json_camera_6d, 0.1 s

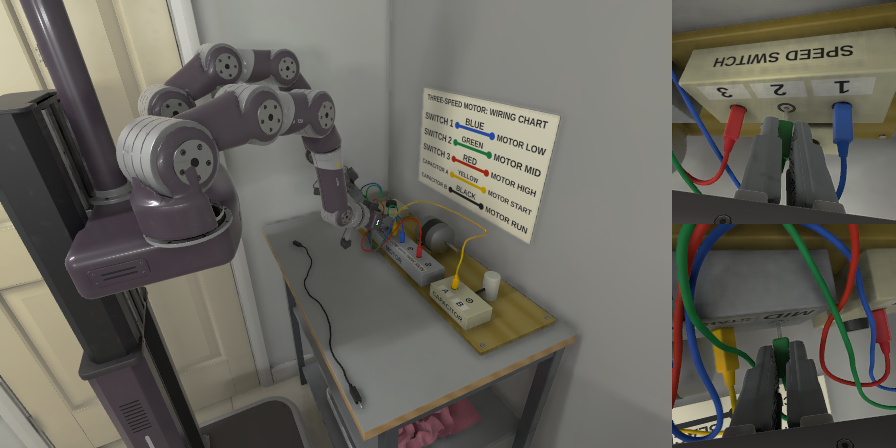R 149 -11 1082, 65 8 75, -70 -32 64, 11. L 90 -77 1203, 66 66 37, -1 -48 88, 11. Base. Camera 610, -6 -87 -49
{"right": {"position": [0.149, -0.011, 1.082], "rotation": [-0.294, 0.943, 0.154, -0.697, -0.322, 0.641], "gripper": 0.011}, "left": {"position": [0.090, -0.077, 1.203], "rotation": [-0.752, 0.580, 0.312, -0.011, -0.483, 0.875], "gripper": 0.011}, "base": [0.000, 0.000, 0.000]}

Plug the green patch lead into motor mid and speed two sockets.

{"right": {"position": [0.149, -0.006, 1.085], "rotation": [-0.295, 0.943, 0.154, -0.697, -0.322, 0.641], "gripper": 0.000}, "left": {"position": [0.090, -0.072, 1.205], "rotation": [-0.752, 0.581, 0.311, -0.011, -0.484, 0.875], "gripper": 0.000}, "base": [0.000, 0.000, 0.000]}
